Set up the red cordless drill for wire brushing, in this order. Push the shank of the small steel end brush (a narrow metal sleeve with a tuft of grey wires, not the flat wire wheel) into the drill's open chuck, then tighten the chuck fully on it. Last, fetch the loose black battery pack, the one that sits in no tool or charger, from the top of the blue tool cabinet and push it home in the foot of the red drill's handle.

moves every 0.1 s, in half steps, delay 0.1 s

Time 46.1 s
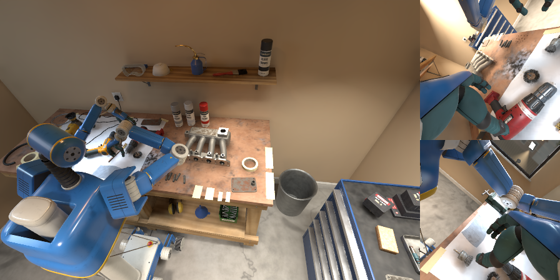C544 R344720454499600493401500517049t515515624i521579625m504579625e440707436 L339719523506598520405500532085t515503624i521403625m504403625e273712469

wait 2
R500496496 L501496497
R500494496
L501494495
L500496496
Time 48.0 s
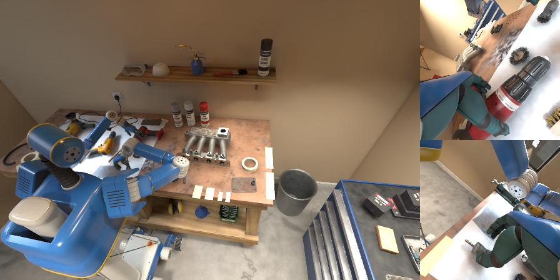C544 R340756454499600492401500516049t515515624i521579625m504579625e440727427 L341754529507598520405500531085t515503624i521403625m504403625e275727463

R500528496 L502528503
R501514497
R501504497 L501502497
hold
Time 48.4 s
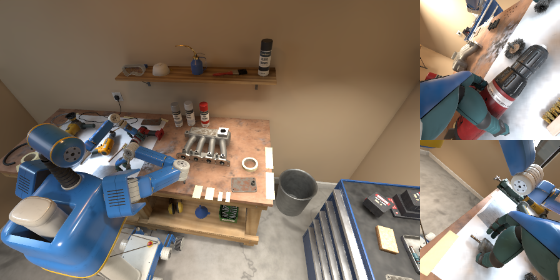C544 R340761453499600493401500516049t515515624i521579625m504579625e440729426 L341760530507598520405500532085t515503624i521403625m504403625e276728463

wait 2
R502500499t500506500i500495500m500495500 Lt500494500i500506500m500505500
R503502498500502500500
R503502498i500495500m500495500 Lt500494500i500506500m500505500
Rt500504500i500495500m500495500 Lt500494500i500506500m500505500
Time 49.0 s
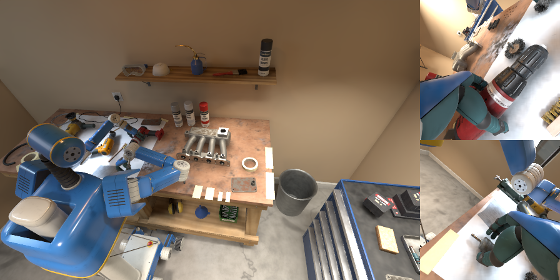C544 R341762453499600492401500517040t515519624i521575625m504575625e440729425 L341760530507598520405500531075t515498624i521408625m504407625e276728463

Rt500504500i500495500m500495500 Lt500494500i500506500m500505500
Ri500495500m500495500 Lt500495500i500506500m500505500
Rt500504500i500495500m500495500 Lt500495500i500506500m500505500
Rt500504500i500495500m500495500 Lt500495500i500505500m500505500
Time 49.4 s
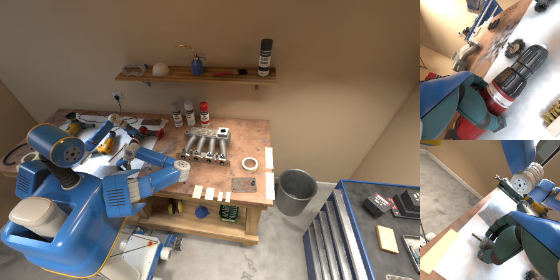C544 R341762453499600493401500517031t516523624i521569625m504569625e440729425 L341760530507598520405500531063t516492624i521415625m504413625e276728463

Rt500504500i500495500m500495500 Lt500495500i500500501m499500500
Rt499500500i500495500m500497500 Lt500499500i500501500m499500500
Rt500506499i500496499m500498499 Lt500493500i500506500m500502500
Rt501514496i500493497m500497498 Lt500486499i500511499m501506499
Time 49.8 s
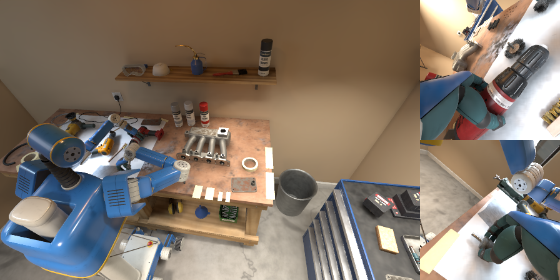C544 R341762453499600493401500517026t515524625i521565626m504565626e440729425 L341760530507598520405500532059t515490624i521416626m504414625e276728463

Rt502521494i499491496m500495497 Lt501481498i500513499m501507499
R499488498t501519495i499490497m500495498 L502490496497496499500
R499468498t501518495i499489497m500494498 L506480490496490500500t501481497i499513498m500507499
R501444497500502500500 L510472485495484499500
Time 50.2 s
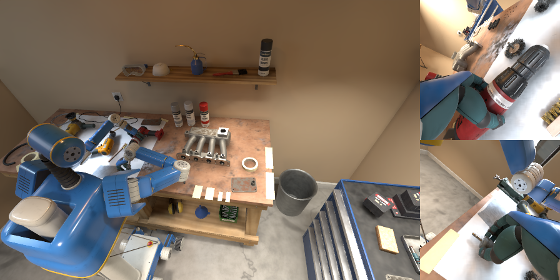C544 R341761453499600492401500517023t516527624i521565625m504565625e440728426 L341760530506598519404500530056t515488624i522418626m505416625e276728463

R505420497499508498500i500488497 L512468481495478499500
R508418498493516497500 L512470481495476499500
R513432499488524495500 L511464479495476499500
R517452501484530496500 L511468479493476500500
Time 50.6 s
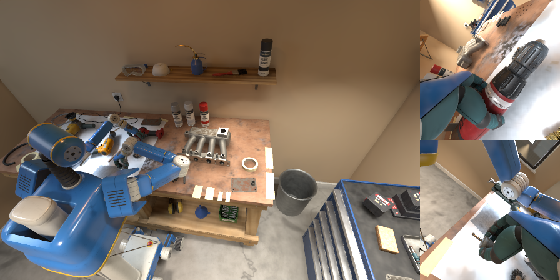C544 R342747454499599489403502525023t515527624i521565625m504565625e441721430 L343756527504599515401501515056t515488624i521418625m505416625e274730462

R520466502482534497500 L512474481493478500500
R520474502484536496500 L512482481493478500500
R519478500483534494500 L512482481492476498500
R519480500483534494500 L511480479495476499500
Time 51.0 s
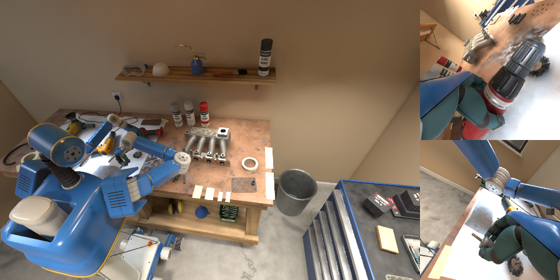C544 R346740455498597477412509547023t515527624i521565625m504565625e443717430 L346753524502600509400502499056t515488624i521418625m505416625e274732461

R520480502483534494500 L511480479495476499500
R520480502484534496500 L509482480493476500500t503481498i499512499
R520480502484534496500 L511484479493476500500
R519482500483534494500 L510484482493478500500
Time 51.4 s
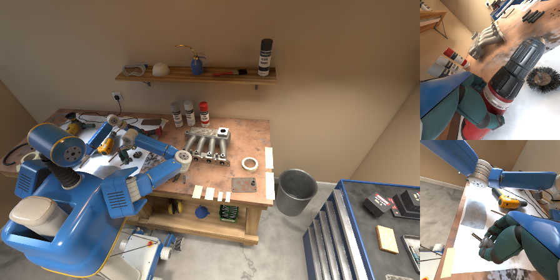C544 R350737455494594466426519565023t515527624i521565625m504565625e445714430 L348751520501600504402502482056t515488624i521418625m505415625e273734459

R517480501483532494500 L510486482493478500500
R519480500483534494500 L509488480493476500500
R519480500484534496500 L509494480493476500500
R519482500484534496500 L508498482495478499500
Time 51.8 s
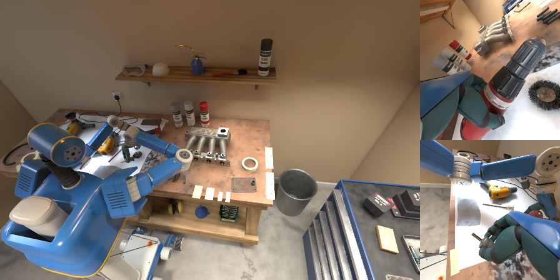C544 R354733456488589456445531577023t515527624i521565625m504565625e447710429 L350751517501600499406501467056t515488624i521418625m505415625e274736458

R519484500483532494500 L507500484496482500500
R520484502483532494500 L503500489498488501500
R520486502483534494500 L501496495498494501500
R520488502484534496500 Lt504480498
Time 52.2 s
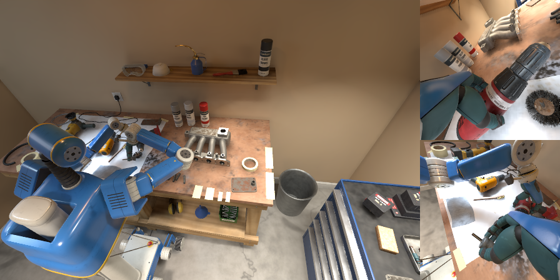C544 R358730457480583449465543583023t515527624i521565625m504565625e448707429 L352753515502600496410500457056t514488624i521418625m505416625e274738457

R520492498484534496500
R521494499483534494500
R521496499483534494500
R519498500483532494500
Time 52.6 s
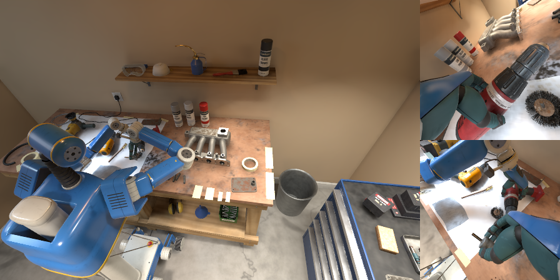C544 R362729457469578445488554583023t515527624i521565625m504565625e450706427 L352753515502600495410500457056t516488625i521418625m504416625e274738457

R521500499483534494500
R521502499483534494500
R520504498484534496500
R520504498484534496500
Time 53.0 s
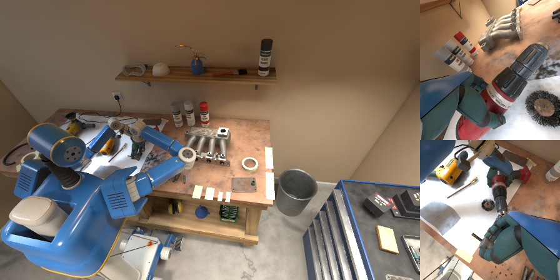C544 R365730458459572444509565576023t515527624i521565625m504565625e452705425 L352753515502600495410500457056t517488625i521418625m504416625e274738457

R521504499483532494500
R521504499483534494500
R520504498483534494500
R520504498483534494500 Lt500480497
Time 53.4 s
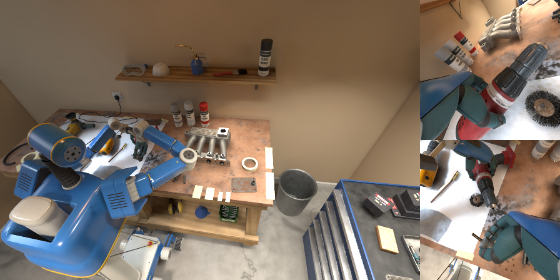C544 R369731459448567447529573563023t515527624i521565625m504565625e455704423 L352753515502600495410500456056t517488625i521418625m504416625e274738457

R520504498483532494500
R520504498484534496500
R520502498484534496500
R521502499483534494500
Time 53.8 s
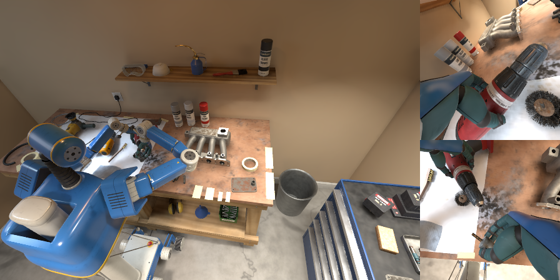C544 R373733459438562453544578544023t515527624i521565625m504565625e457704421 L352753515502600495410500456056t517488625i521418625m504416625e274738457

R519504500483534494500
R515508502484532496500
R512510505485528495500
R507516512488524495500
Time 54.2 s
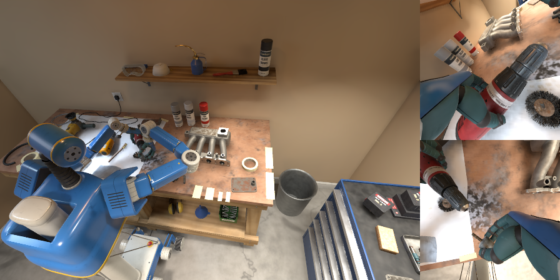C544 R377734461429559461555581522023t515527624i521565625m504565625e458704419 L352753515502600495410500456056t517488625i521418625m504416625e274738457

R497524523491518496500
R490526527495512499500
R485524525 Lt499481497
R489516516
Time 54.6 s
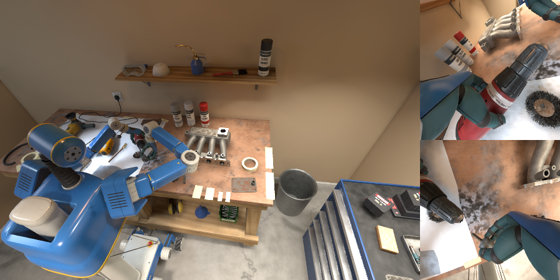C544 R376740466426558466558581511023t515527624i521565625m504565625e455706422 L352753515502600495410500456056t517488625i521418625m504416625e274738457

R494506506
hold
hold
hold
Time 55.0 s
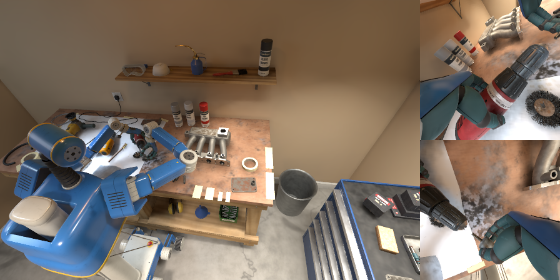C544 R375742468426558466558580511023t515527624i521565625m504565625e454707423 L352753515502600495410500456056t516488625i521418625m504416625e274738457

Rt503518495i499488496
R498496497
hold
hold
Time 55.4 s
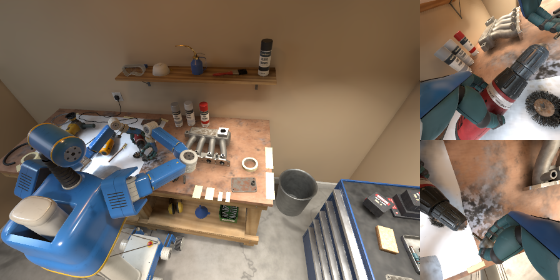C544 R375742468426558466558580511023t516527624i521565625m504565625e454707423 L352753515502600495410500456056t515488625i521418625m504416625e274738457

hold
hold
hold
R499494494
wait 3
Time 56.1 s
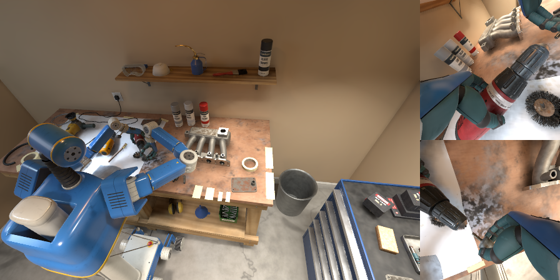C544 R375741468426558466558580511023t516527624i521565625m504565625e454707423 L352753515502600495410500456056t515488625i521418625m504416625e274738457

R498494504
R494494510503500501500
R494492513
R494492510504500502500t501518495
R495494508
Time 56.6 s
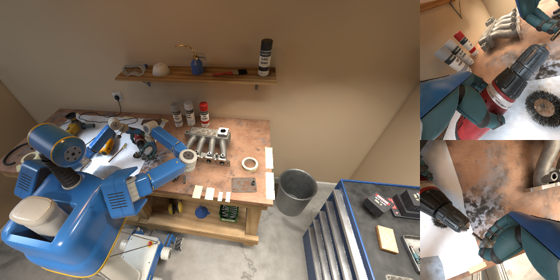C544 R374741470426558466558581512023t516527624i521565625m504565625e453707424 L352753515502600495410500456056t515489625i521418625m504416625e274738457

R496498505
R497498502
hold
hold
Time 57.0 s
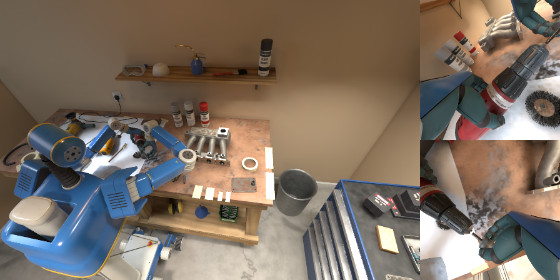C544 R374741472425558467557581512023t516527624i521565625m504565625e452707425 L352753515502600495410500456056t515489625i521418625m504416625e274738457

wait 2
R499498498
R498498501
R498498504
R498498504
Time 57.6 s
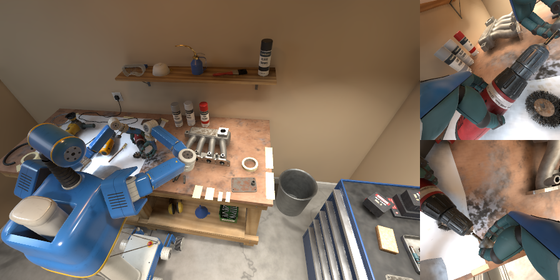C544 R373741473425558467557581512023t516527624i521565625m504565625e452707426 L352753515502600495410500456056t515489625i521418625m504416625e274738457

R497498502
R496498500
hold
hold
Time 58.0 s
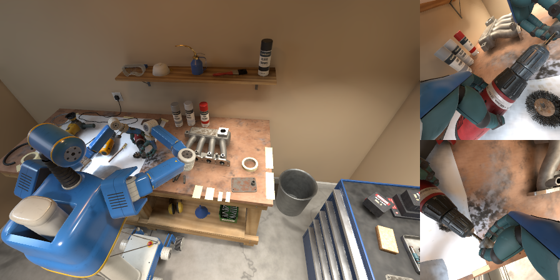C544 R373742474426558467557581512023t515527624i520564625m504565625e451707426 L352753515502600495410500456056t514488625i521418625m504416625e274738457

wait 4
R497496495
hold
R497496495
R497496495
